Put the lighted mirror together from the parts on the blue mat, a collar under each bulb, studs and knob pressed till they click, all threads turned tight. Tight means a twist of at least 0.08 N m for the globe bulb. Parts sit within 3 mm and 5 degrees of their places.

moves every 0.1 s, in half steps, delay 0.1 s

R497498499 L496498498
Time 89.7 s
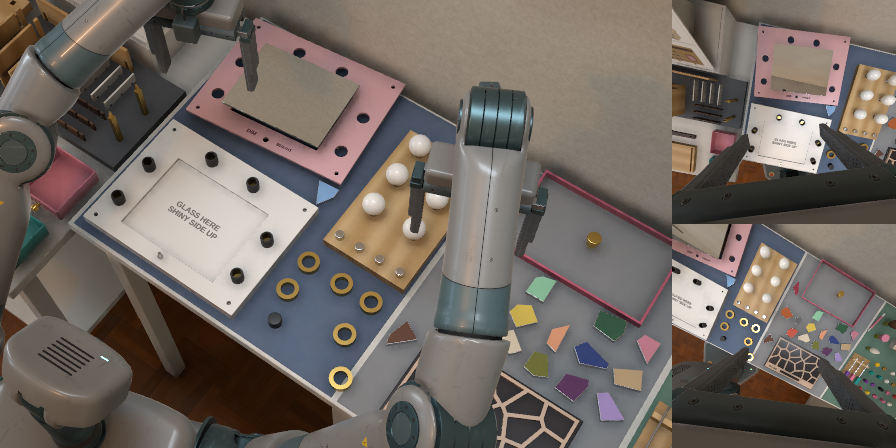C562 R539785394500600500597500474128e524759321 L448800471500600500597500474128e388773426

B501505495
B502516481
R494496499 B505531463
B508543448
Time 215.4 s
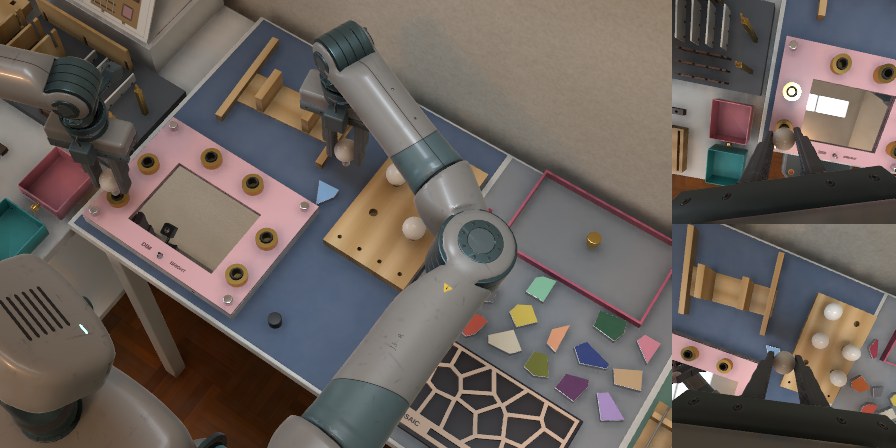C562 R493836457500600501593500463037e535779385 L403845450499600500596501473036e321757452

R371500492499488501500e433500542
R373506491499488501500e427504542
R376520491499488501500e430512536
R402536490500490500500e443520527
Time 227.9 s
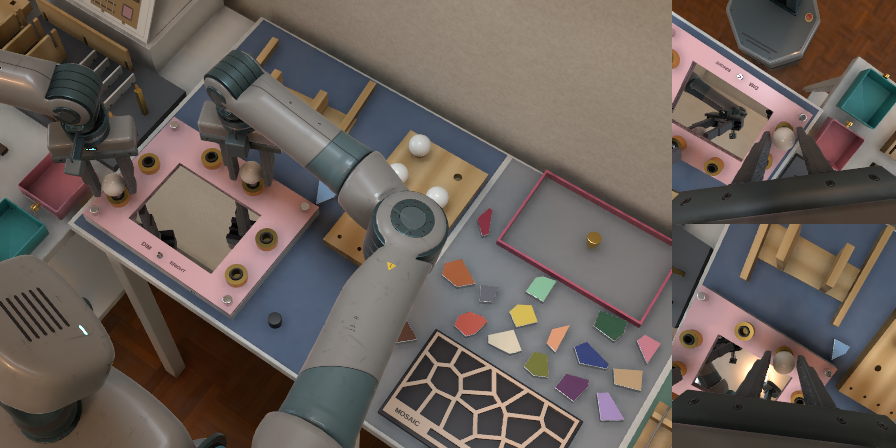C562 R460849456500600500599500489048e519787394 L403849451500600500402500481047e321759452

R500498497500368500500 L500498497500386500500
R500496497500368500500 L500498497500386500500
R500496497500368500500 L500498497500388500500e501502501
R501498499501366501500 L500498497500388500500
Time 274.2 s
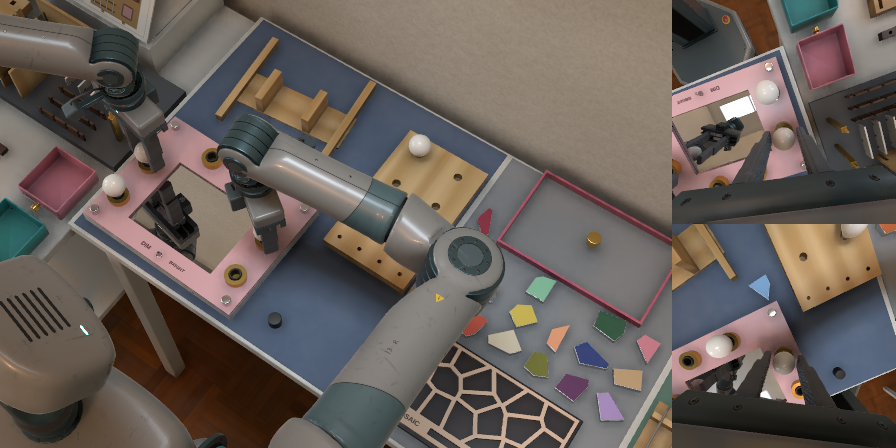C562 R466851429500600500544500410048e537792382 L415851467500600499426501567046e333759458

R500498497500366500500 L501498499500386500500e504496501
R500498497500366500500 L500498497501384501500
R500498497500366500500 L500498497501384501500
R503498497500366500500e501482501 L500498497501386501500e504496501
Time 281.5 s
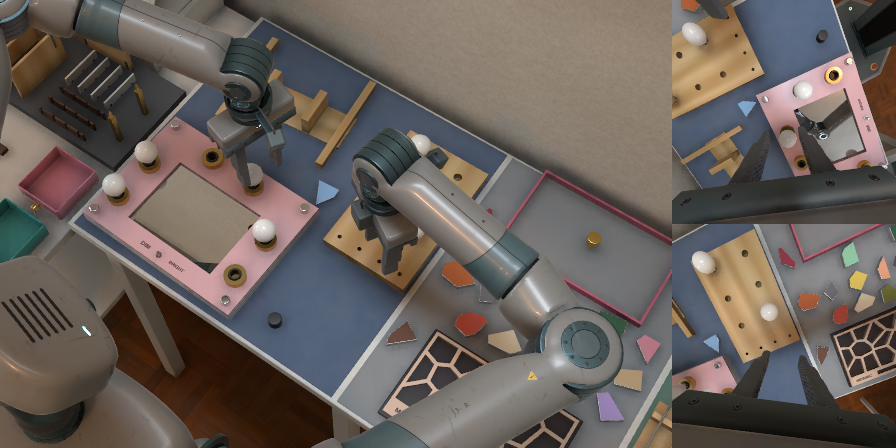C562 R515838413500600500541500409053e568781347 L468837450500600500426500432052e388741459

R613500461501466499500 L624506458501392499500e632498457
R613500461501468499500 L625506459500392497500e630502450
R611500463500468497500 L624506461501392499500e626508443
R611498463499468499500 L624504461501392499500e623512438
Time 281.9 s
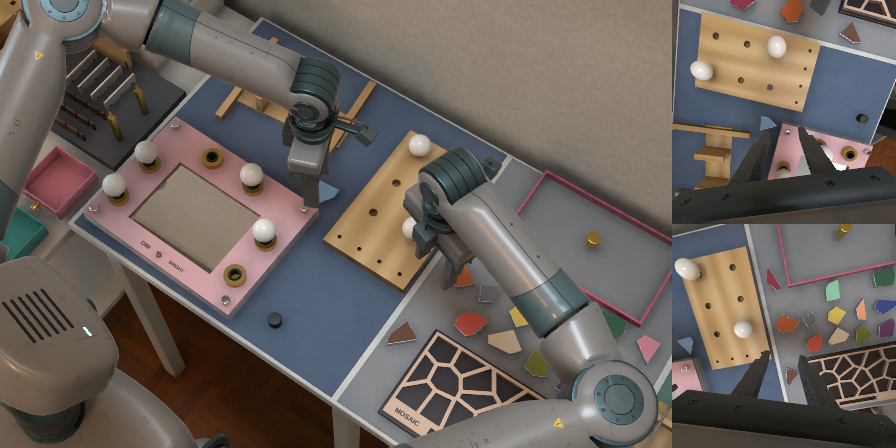C562 R536838406500600501559501419053e576780331 L490839443499600500485500401052e412740452

R610498461499468499500 L621506461501392499500e621518431
R606498463500470500500 L618506461501386499500e616524427
R596500465501472499500 L611510463501386499500e608530425
R574498475500478497500 L592516469500412497500
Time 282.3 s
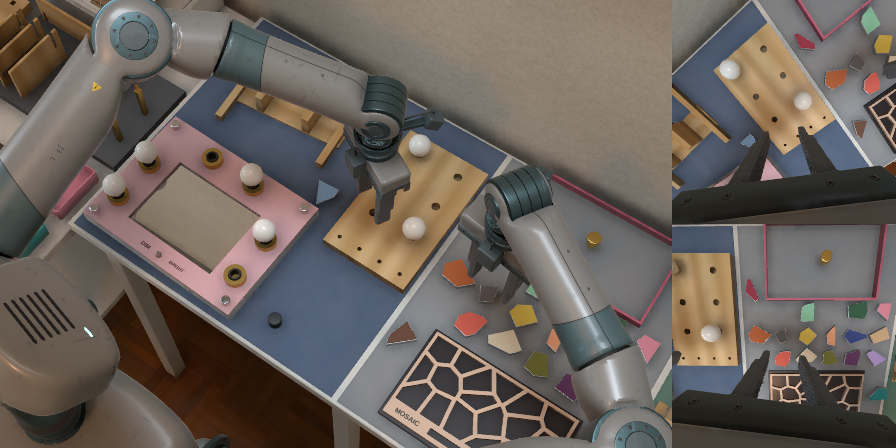C562 R557838400499600500574501432053e579780318 L513840436498600500551501414052e434742440

R547498483500484497500 L564522479500450497500
R521498492 L533516490500480497500
L511508497
hold
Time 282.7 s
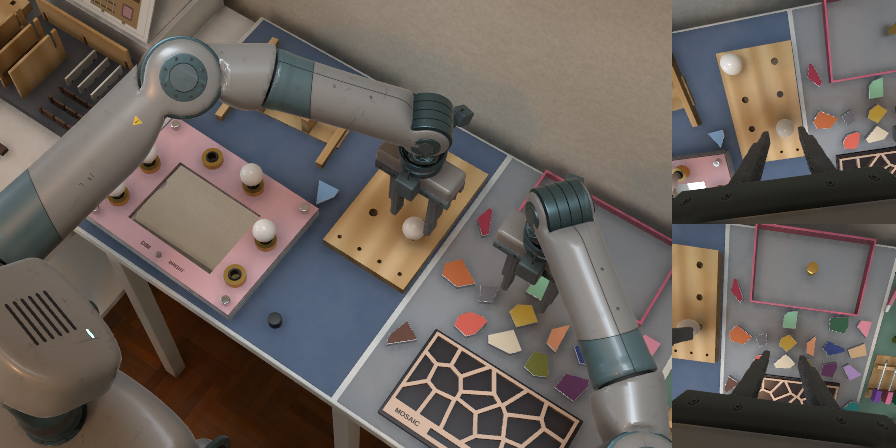C562 R568839396500600500581501441053e580779312 L527844432499600500581501442052e446748431

hold
hold
hold
hold
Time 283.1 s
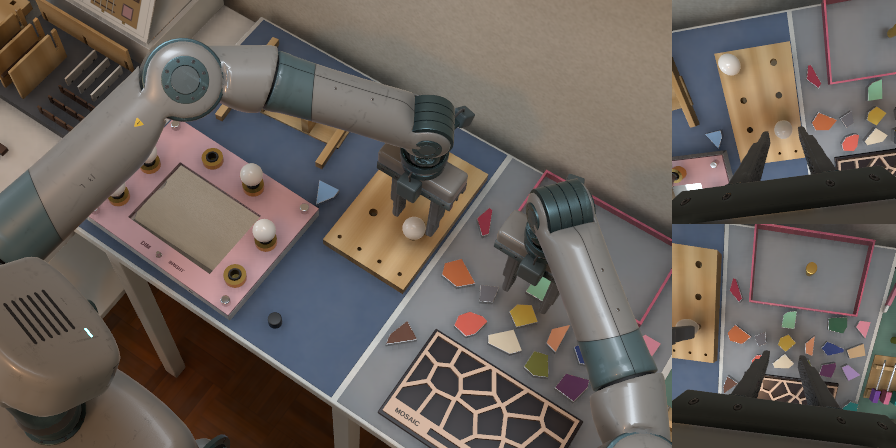C562 R568839396500600500581500441053e580779312 L527844431499600500581500441052e446748431

R496496502
R495496503 L493496502
hold
hold
hold
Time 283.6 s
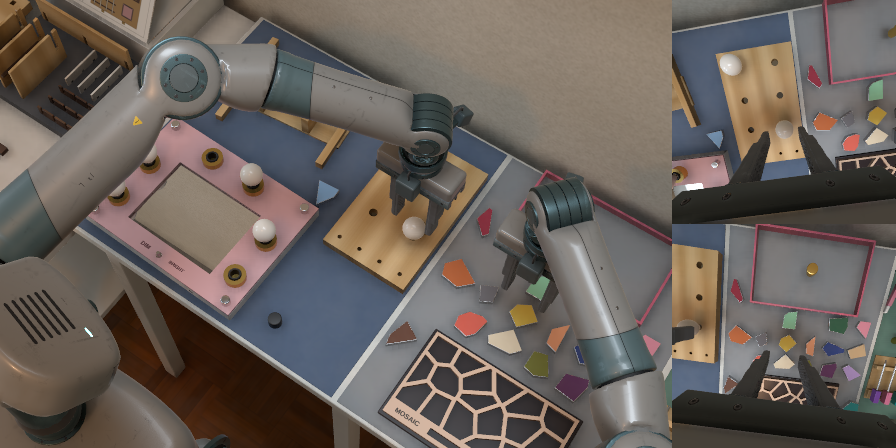C562 R567838396500600500581500441053e580779312 L527844432499600500581500441052e446748431

hold
L499520499
L500542497e510550507
L500556497e508566512
R497498500 L500554500
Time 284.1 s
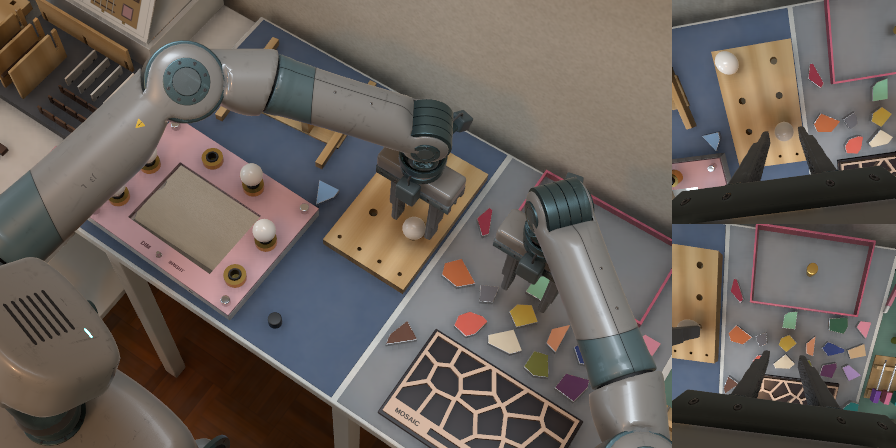C562 R567838396500600500581500441053e580779312 L527848432499600500581500441052e446751432

L497538500
L496522499
hold
hold
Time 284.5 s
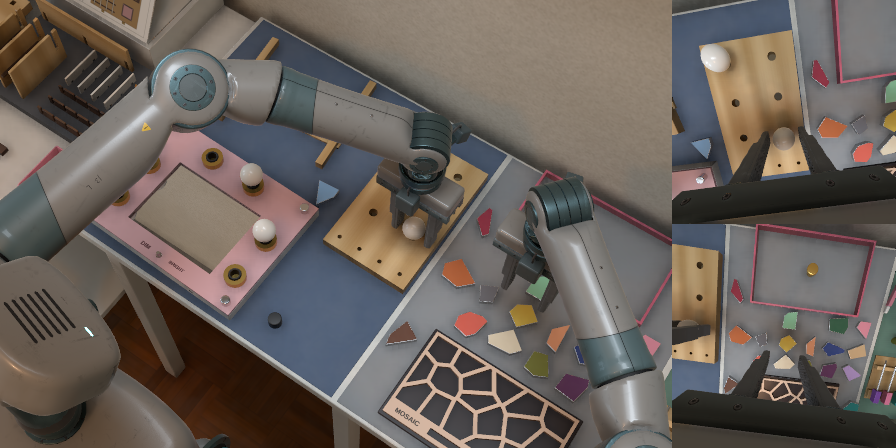C562 R567838396500600500581500441053e580779312 L527855432499600500581500441052e447758433

hold
L499498499500500500481
hold
hold
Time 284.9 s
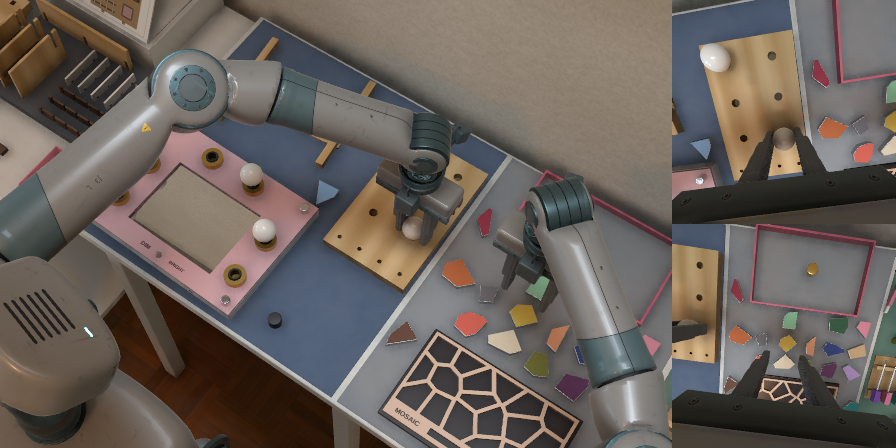C562 R567839396500600500581500441053e580779312 L527855432499600500581500441036e447758433

hold
L496478499501498499500
L497442500501496499500
L493404502500492500500
L485382505500490500500e480434498
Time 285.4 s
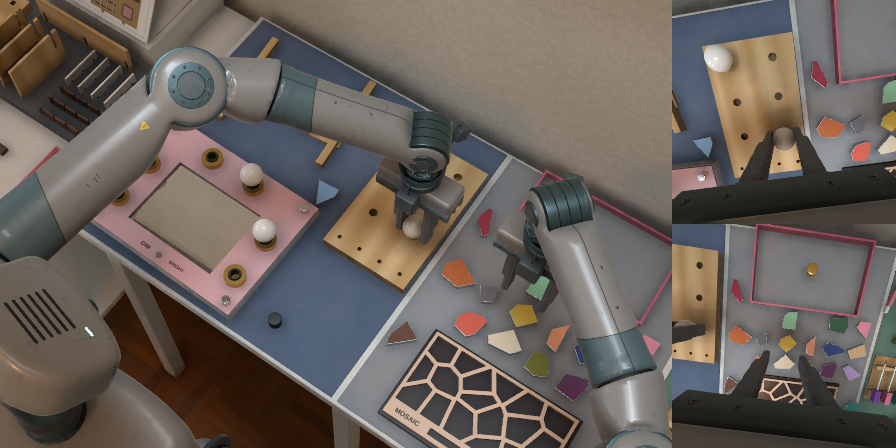C562 R567839396500600500581500441053e580779312 L527852432500600500582500442036e446756433

R491498513 L457396515500488500500e461430513
R477498541 L421426531500488500500e433436536
R463500571 L392460546499486501500e411452555
R453500592 L378482552499486501500e398462559
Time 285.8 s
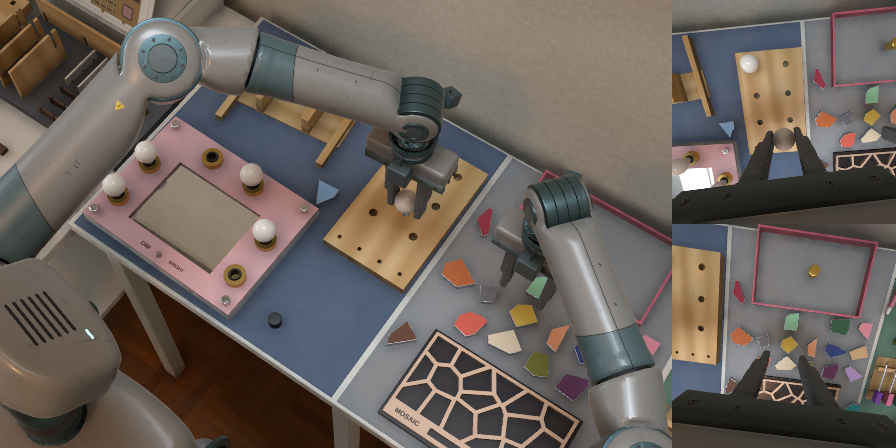C562 R566839399500600501581500441053e580780315 L521834434500600501585501448036e438742436

R449500599 L375494552499488501500e397470555
R449500602 L375496549499488501500e395476551
R449500602 L375496549499488501500e395480545
R448500603 L375496549499488501500e393484541
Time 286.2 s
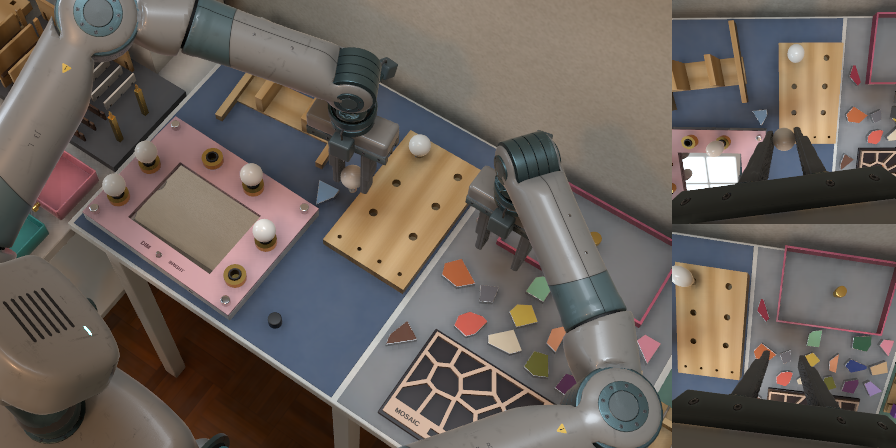C562 R557839419500600500581500441053e573780338 L497832445500600500590500456036e414734449

R448500603 L374498551499490501500e390488536
R446500602 L375498552500490500500e390488530
R448500603 L375498552500488500500
R449500602 L377496551501488501500
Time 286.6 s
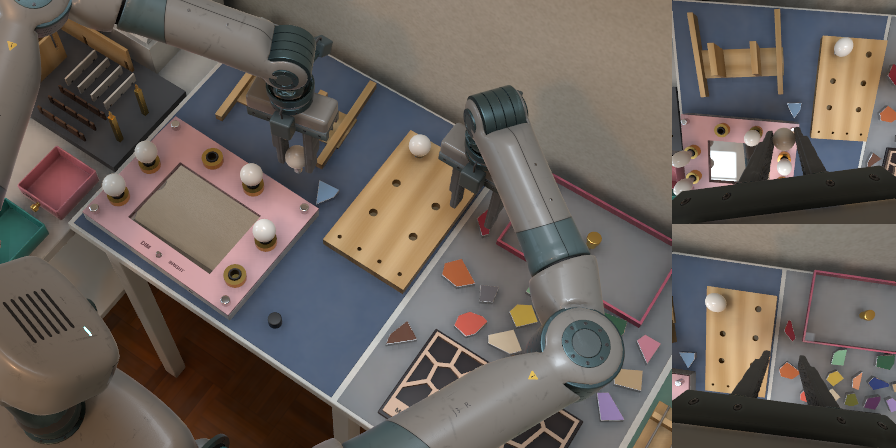C562 R549840435500600500581500441053e566780352 L477832453500600500592500461036e398731453

R449502602 L375498549500488503500e384518525
R449502602 L375500549499488501500e380532524
R448504601 L386518546499488501500
R449506599 L404546538e413558522
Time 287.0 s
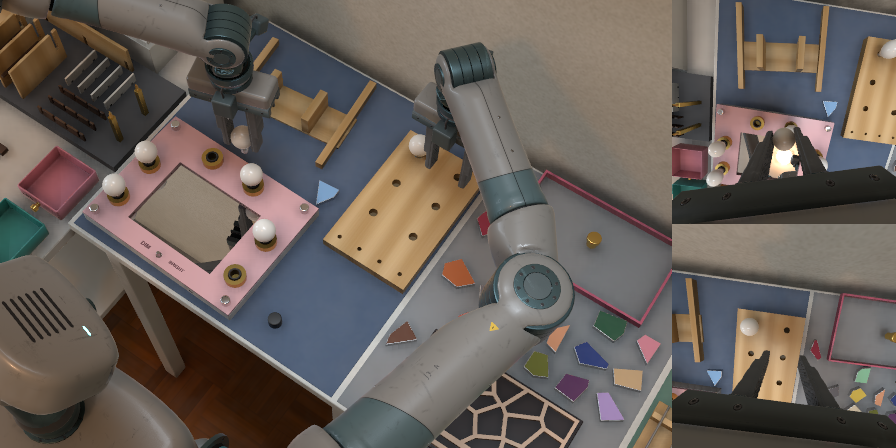C562 R540840454500600500581500441053e553779370 L455832463500600500595500469036e376733457

R457510585 L433564526501494501500e445570523
R471516563 L465568512
R484516536 L489552503
hold
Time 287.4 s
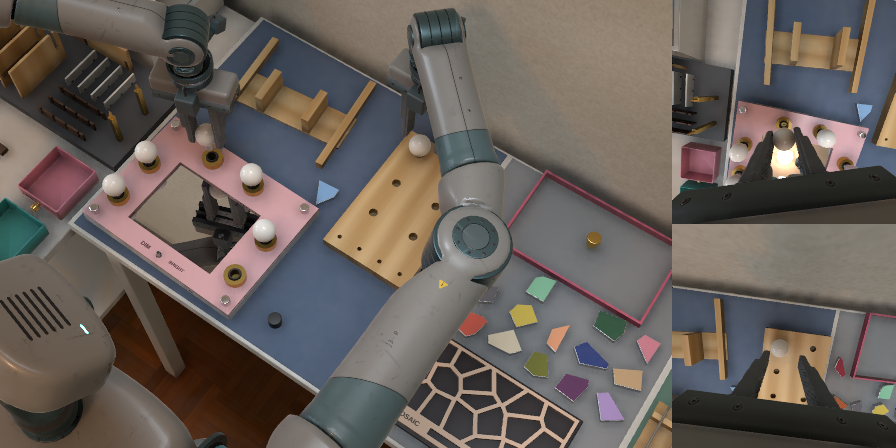C562 R531843471500600499581500441053e534779386 L441843469500600500596500473036e363744462

L504508496
R500498497 L501498496
hold
hold
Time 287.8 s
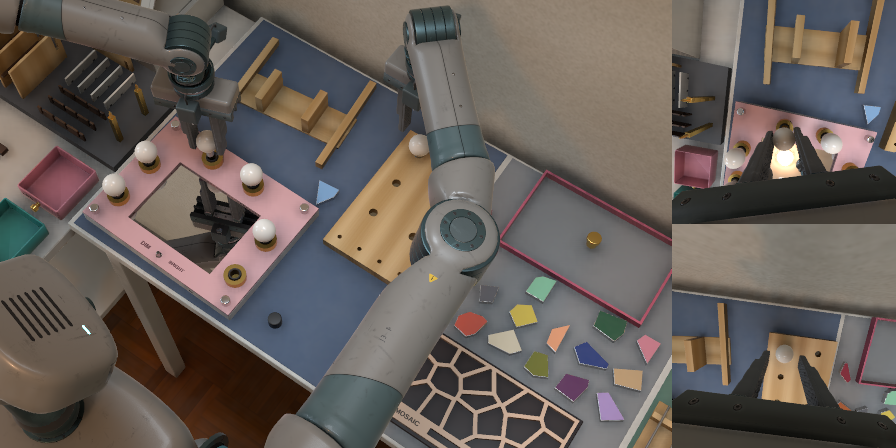C562 R531844472500600500581500441053e533779386 L441845469499600500596501473036e363745462

hold
R501498496
R503498494 L504498496
R504498493
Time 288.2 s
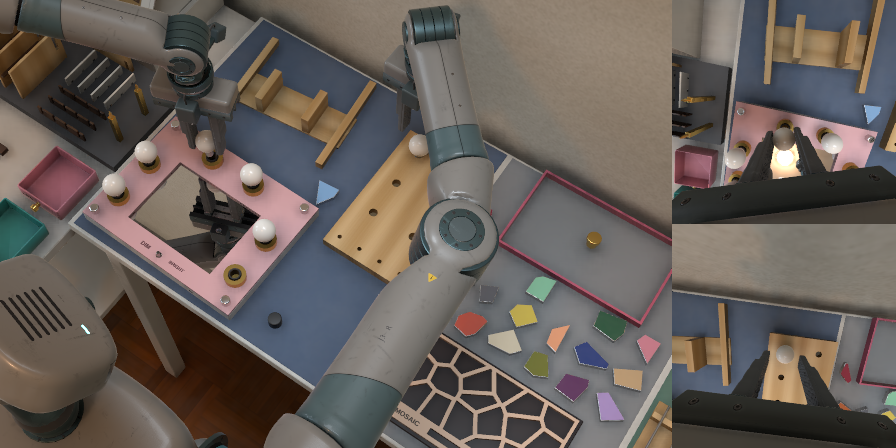C562 R531844472500600500581500441053e533779386 L441845469499600500596501473036e363745462

L504498496
hold
hold
hold
R500520497
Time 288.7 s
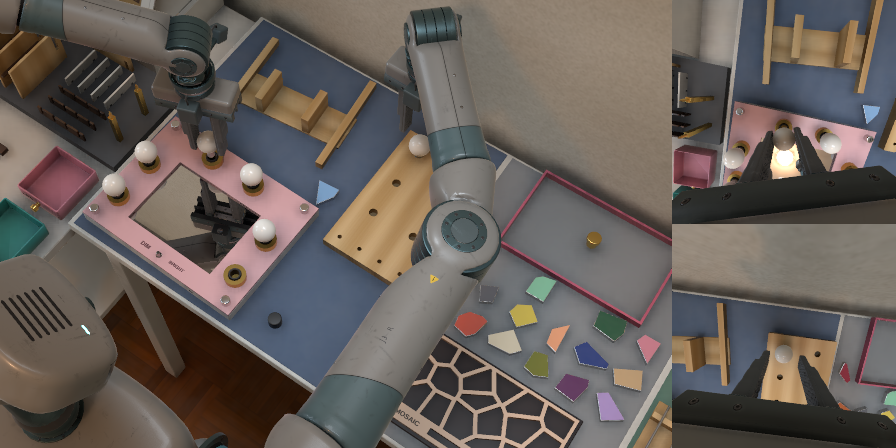C562 R531844472500600500581500441053e534779386 L442845468499600500596501473036e363745462

R500540497
R500556497
R500552497
R500536497
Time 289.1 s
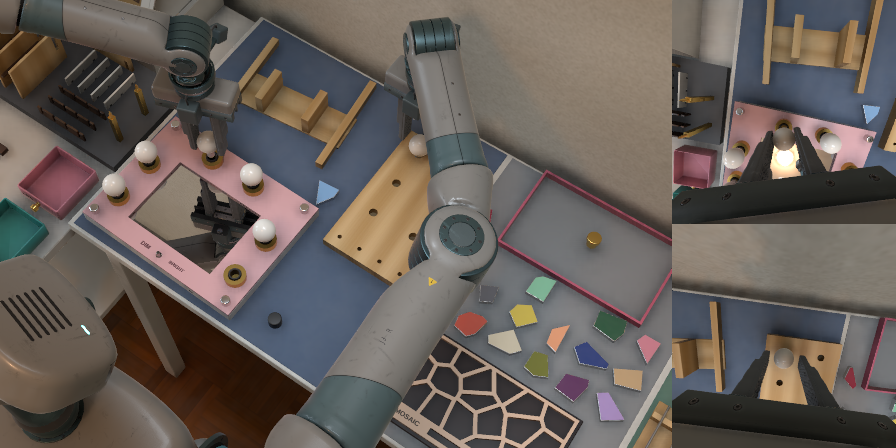C562 R531852472500600500581500441053e533784386 L442845468499600500596501473036e363745462

R498520496
hold
hold
hold
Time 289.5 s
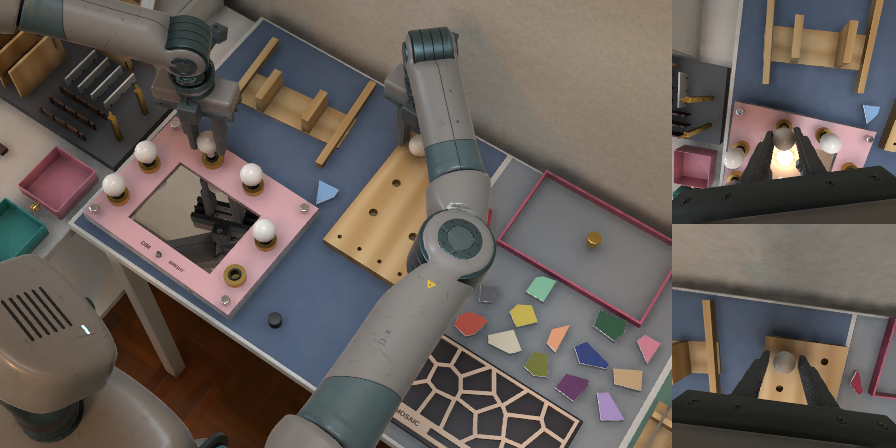C562 R531855472500600500581500441053e533786386 L442845468499600500596501473036e363745462

R501498496500500500480
hold
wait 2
R500492497
R498464496500496500500
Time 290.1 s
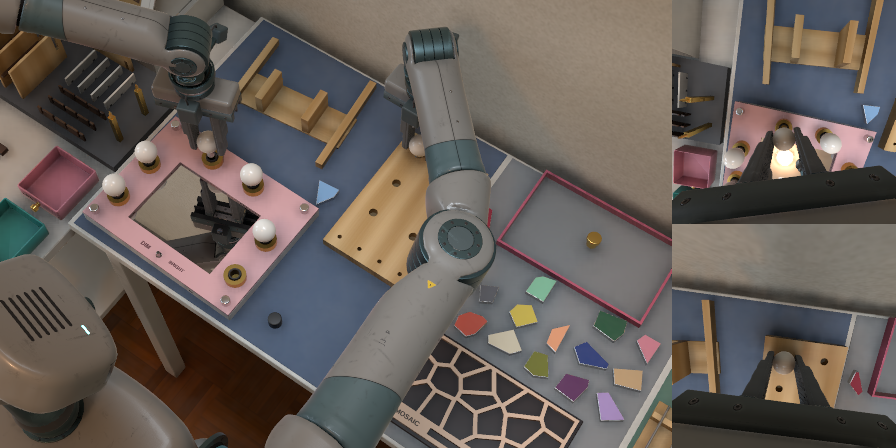C562 R531855472500600500581500441037e533786386 L442845468499600500596501473036e363745462

R494434489500494500500e507460498
R475426465500490500500
R454440435500490500500
R438464413500488503500
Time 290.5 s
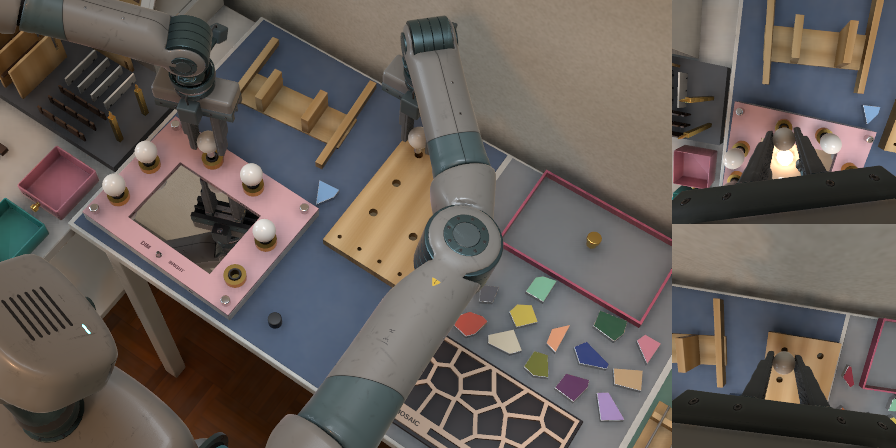C562 R530846470501600500583500444037e536781384 L442845468499600500596501473036e363745462

R431482400500488503500
R426494396497490503500
R423498397497490503500e542516457
R425500398497490500500e532508467
